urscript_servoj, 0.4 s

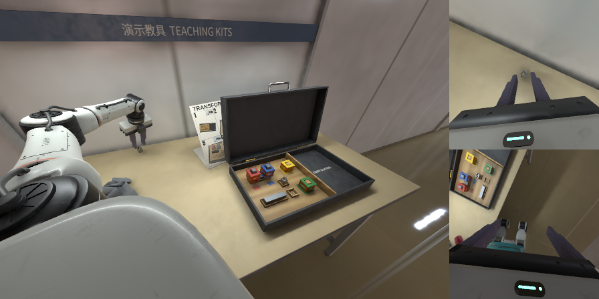R joints 154 11 -129 65 -28 104 -141, 426 -111 1235, 0 0 -100, 0 -100 0, 128. L joints 97 96 -104 56 71 -74 68, 223 863 860, -10 40 -91, 97 24 0, 36. Torso joints 310. Base. Head 49 36. Camera 128 66 1295, 54 61 -58, 75 -66 0
servoj([2.6829, 0.1923, -2.2485, 1.1355, -0.4843, 1.8118, -2.4585]) # right
rq_move(0) # right
servoj([1.7007, 1.6810, -1.8227, 0.9728, 1.2370, -1.2855, 1.1792]) # left
rq_move(183) # left
set_torso([0.310])
set_base([0.000, 0.000, 0.0000])
set_head([0.8517, 0.6196])

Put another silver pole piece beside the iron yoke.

servoj([1.6339, 1.6226, -1.9204, 0.8547, 1.3671, -1.1559, 1.1461]) # left
